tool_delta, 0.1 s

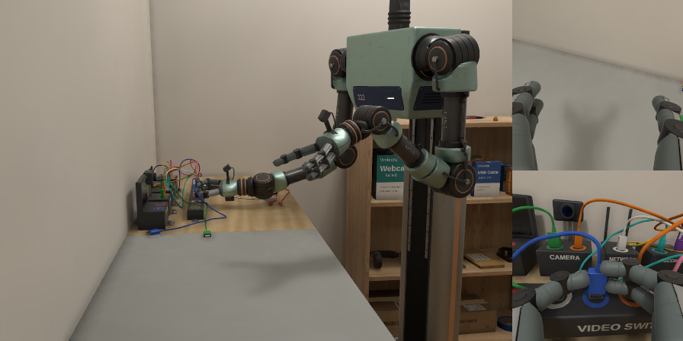R -214 365 1722, -100 5 1, 0 -13 99, 11, tips 0 -16 130, 12 10 130, -12 15 132. L 84 193 1158, -83 41 -38, -41 0 91, 126, tips 0 75 145, 12 -74 147, -12 -74 147. Base. Camera 1228, 0 17 99, 100 1 0

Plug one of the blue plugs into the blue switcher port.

R497499502500500500489t500516490i500489494m500484492 L500500500 B500500500
